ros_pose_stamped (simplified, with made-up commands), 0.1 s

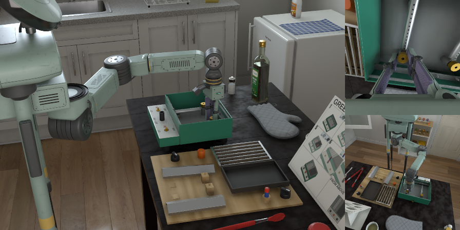R 789 195 92, 0 0 -100, -8 100 0, 23. Base. Camera 150 -1312 939, 27 85 -45, 95 -31 -4
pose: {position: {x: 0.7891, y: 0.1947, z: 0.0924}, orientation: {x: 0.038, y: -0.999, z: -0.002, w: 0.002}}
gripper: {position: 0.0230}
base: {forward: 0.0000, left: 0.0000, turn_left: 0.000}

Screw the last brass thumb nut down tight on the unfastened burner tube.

pose: {position: {x: 0.7891, y: 0.1947, z: 0.0929}, orientation: {x: -0.064, y: -0.998, z: 0.002, w: 0.000}}
gripper: {position: 0.0000}
base: {forward: -0.0002, left: 0.0001, turn_left: 0.000}
